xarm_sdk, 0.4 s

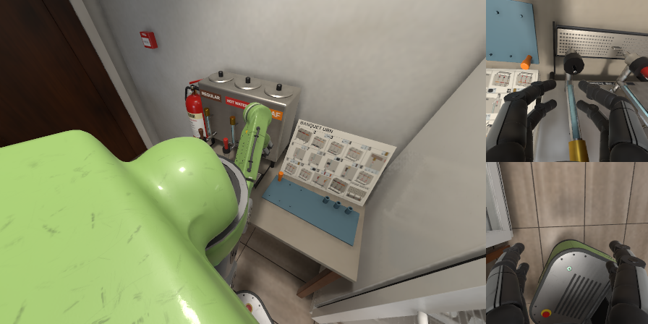R 224 -234 436, -3 -15 -99, -89 -45 9, 126, tips 18 -74 147, 18 74 147, -18 74 147, -18 -74 147. L 449 538 969, 30 27 -92, -52 85 9, 33, tips 18 24 146, 18 -24 146, -18 -24 146, -18 24 146. Base. Head 58 46. Camera 73 69 1498, 37 59 -72, 85 -53 0
right.set_servo_cartesian([223.9, -234.1, 436.0, 174.6, -6.9, -62.5])
right.set_gripper_position(850)
right.move_thumb(18.4, -73.9, 146.6)
right.move_index(18.4, 73.8, 146.7)
right.move_middle(-18.4, 73.8, 146.7)
right.move_ring(-18.4, -73.7, 146.7)
left.set_servo_cartesian([448.7, 537.6, 968.9, 174.7, 23.2, -150.7])
left.set_gripper_position(222)
left.move_thumb(18.2, 24.4, 146.3)
left.move_index(18.4, -24.5, 146.3)
left.move_middle(-18.4, -24.4, 146.5)
left.move_ring(-18.4, 24.2, 146.3)
base.move(0.0, 0.0, 0.0)
head.move(58.3, 45.7)

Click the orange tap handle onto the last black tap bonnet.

right.set_servo_cartesian([224.3, -234.1, 435.8, 174.6, -6.9, -62.5])
right.move_thumb(18.4, -73.8, 146.7)
right.move_index(18.4, 73.6, 146.7)
right.move_middle(-18.4, 73.6, 146.7)
right.move_ring(-18.4, -73.6, 146.7)
left.set_servo_cartesian([512.2, 483.4, 911.1, 180.5, 21.2, -151.5])
left.set_gripper_position(224)
left.move_thumb(18.2, 24.5, 146.2)
left.move_index(18.4, -25.2, 146.2)
left.move_middle(-18.4, -24.7, 146.5)
left.move_ring(-18.4, 23.5, 146.1)
base.move(0.0, 0.2, 0.0)
